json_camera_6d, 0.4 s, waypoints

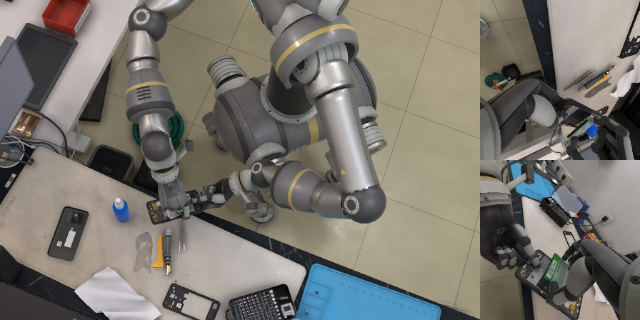R -150 112 1789, -3 36 93, 37 87 -32, 29, tips 13 11 92, 13 68 92, 5 38 53, -9 36 47, -18 35 43. L -118 110 1822, -98 15 -16, 9 -39 -92, 0, tips 11 -32 103, 19 -44 105, 6 -46 106, -9 -36 47, -18 -35 43. Camera 1802, 6 -38 -92
{"right": {"position": [-0.150, 0.112, 1.789], "rotation": [0.929, -0.337, 0.155, 0.370, 0.870, -0.325], "gripper": 0.029, "thumb": [0.013, 0.011, 0.092], "index": [0.013, 0.068, 0.092], "middle": [0.005, 0.038, 0.053], "ring": [-0.009, 0.036, 0.047], "little": [-0.018, 0.035, 0.043]}, "left": {"position": [-0.118, 0.110, 1.822], "rotation": [0.197, 0.909, -0.368, 0.090, -0.390, -0.916], "gripper": 0.000, "thumb": [0.011, -0.032, 0.103], "index": [0.019, -0.044, 0.105], "middle": [0.006, -0.046, 0.106], "ring": [-0.009, -0.036, 0.047], "little": [-0.018, -0.035, 0.043]}}

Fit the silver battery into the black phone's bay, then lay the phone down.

{"right": {"position": [-0.151, 0.111, 1.789], "rotation": [0.928, -0.338, 0.157, 0.372, 0.870, -0.324], "gripper": 0.014, "thumb": [0.013, 0.022, 0.089], "index": [0.014, 0.055, 0.089], "middle": [0.005, 0.038, 0.054], "ring": [-0.009, 0.036, 0.047], "little": [-0.018, 0.035, 0.043]}, "left": {"position": [-0.111, 0.111, 1.826], "rotation": [0.273, 0.900, -0.341, 0.092, -0.377, -0.922], "gripper": 0.000, "thumb": [0.022, -0.070, 0.077], "index": [0.014, -0.021, 0.090], "middle": [0.004, -0.025, 0.091], "ring": [-0.009, -0.036, 0.047], "little": [-0.018, -0.034, 0.044]}}
